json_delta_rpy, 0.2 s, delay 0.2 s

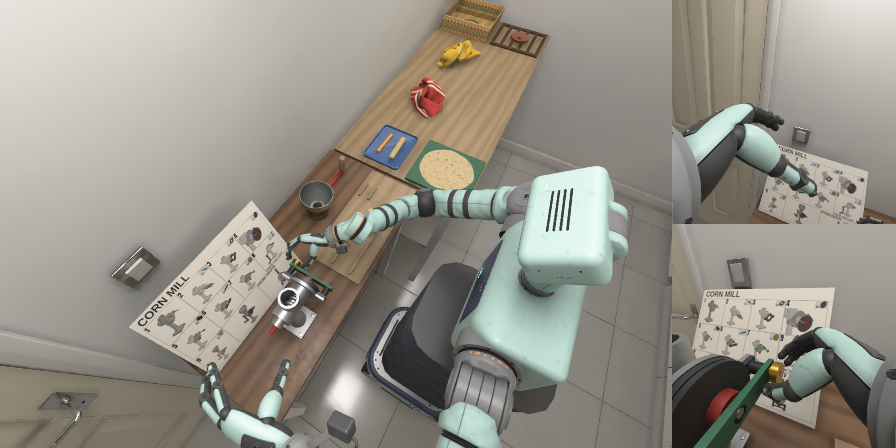R 528 150 174, 11 76 -64, 99 -1 17, 39, tips 13 14 105, 18 65 105, 4 65 105. L 370 418 515, 61 -61 -50, -77 -60 -22, 81, tips 13 10 103, 18 -89 104, 3 -89 105. Base. Camera 244 391 982, 27 -43 -86, -85 -53 0

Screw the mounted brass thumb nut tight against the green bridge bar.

{"right": {"position": {"x": -1.0, "y": 0.1, "z": -0.2}, "rotation": {"roll": -0.3, "pitch": -14.2, "yaw": 0.2}}}
